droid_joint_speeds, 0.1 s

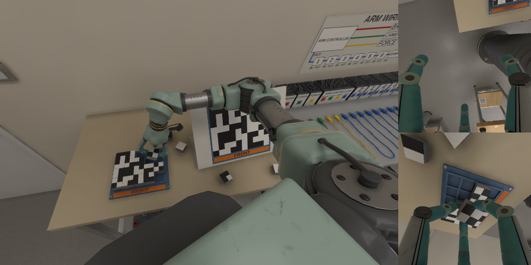R joints 71 33 -85 102 -133 84 78, 505 -75 112, 12 27 -96, -84 54 5, 39, tips 0 -25 145, 26 13 146, -26 12 146. L joints -8 127 15 117 -82 93 -87, 354 385 407, 0 0 -100, 0 -100 0, 142, tips 0 82 147, 71 -41 147, -71 -41 147. Torso joints 490. Base. Head -31 50. Camera 92 -38 671, 55 -33 -77, -52 -86 0

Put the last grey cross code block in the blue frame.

[0.06, -0.43, -0.04, -0.92, 0.36, -0.13, -0.90, 0.83, 0.000, 0.000, 0.000, 0.000, 0.000, 0.000, 0.000, 0.000, 0.000, 0.00, 0.00, 0.00, 0.00, 0.00, 0.00, 0.00, 0.00, 0.000, 0.000, 0.000, 0.000, 0.000, 0.000, 0.000, 0.000, 0.000, 0.000, 0.000, 0.000, 0.00, 0.00, 0.00]
